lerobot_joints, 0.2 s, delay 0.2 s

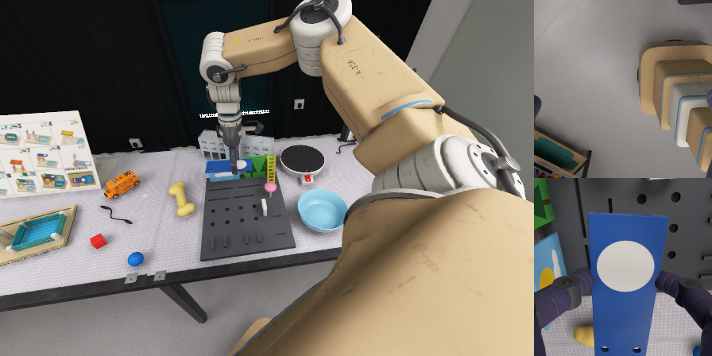R joints 115 35 -128 78 -70 24 -3, 460 -373 952, 0 0 -100, -69 73 0, 45, tips 0 -30 145, 0 32 146. L joints 145 30 -136 85 -84 45 -142, 405 355 1135, 0 0 -100, 0 -100 0, 126, tips 0 75 146, 0 -74 147. Torso joints 503. Base. Head -50 45. Camera 73 -64 1375, 45 -54 -71, -77 -64 0
{"right_j1.pos": 115.2, "right_j2.pos": 35.3, "right_j3.pos": -128.4, "right_j4.pos": 77.9, "right_j5.pos": -70.4, "right_j6.pos": 23.7, "right_j7.pos": -3.1, "right_grip.pos": 36, "right_thumb_x.pos": 0.0, "right_thumb_y.pos": -29.6, "right_thumb_z.pos": 145.4, "right_index_x.pos": 0.0, "right_index_y.pos": 31.8, "right_index_z.pos": 146.1, "left_j1.pos": 145.2, "left_j2.pos": 30.5, "left_j3.pos": -135.9, "left_j4.pos": 85.0, "left_j5.pos": -83.9, "left_j6.pos": 45.0, "left_j7.pos": -142.0, "left_grip.pos": 100, "left_thumb_x.pos": 0.0, "left_thumb_y.pos": 74.6, "left_thumb_z.pos": 146.0, "left_index_x.pos": 0.0, "left_index_y.pos": -74.0, "left_index_z.pos": 146.6, "t1.pos": 503.5, "forward.pos": 0.0, "left.pos": 0.0, "turn_left.pos": 0.0, "pan.pos": -49.9, "tilt.pos": 44.9}

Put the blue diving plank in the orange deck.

{"right_j1.pos": 115.2, "right_j2.pos": 35.6, "right_j3.pos": -128.3, "right_j4.pos": 78.3, "right_j5.pos": -70.4, "right_j6.pos": 23.6, "right_j7.pos": -2.8, "right_grip.pos": 24, "right_thumb_x.pos": 0.0, "right_thumb_y.pos": 0.4, "right_thumb_z.pos": 133.3, "right_index_x.pos": 0.0, "right_index_y.pos": -13.2, "right_index_z.pos": 126.1, "left_j1.pos": 145.3, "left_j2.pos": 30.5, "left_j3.pos": -135.9, "left_j4.pos": 85.1, "left_j5.pos": -83.9, "left_j6.pos": 45.0, "left_j7.pos": -141.9, "left_grip.pos": 100, "left_thumb_x.pos": 0.0, "left_thumb_y.pos": 74.6, "left_thumb_z.pos": 146.0, "left_index_x.pos": 0.0, "left_index_y.pos": -74.0, "left_index_z.pos": 146.6, "t1.pos": 503.5, "forward.pos": 48.3, "left.pos": 43.4, "turn_left.pos": 2.4, "pan.pos": -49.8, "tilt.pos": 44.9}
